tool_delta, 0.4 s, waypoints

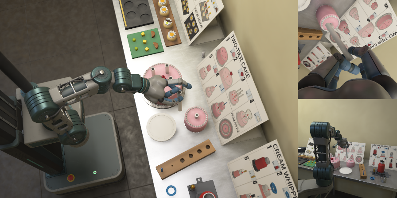R 33 1200 526, 77 63 4, 61 -77 20, 14, tips 0 28 121, 16 0 161, 0 62 157, -16 0 161. Base. Camera 2286, -6 92 39, 100 7 0

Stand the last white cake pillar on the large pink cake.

R585479457499507486499t500500500i489500495m500500500r511500495
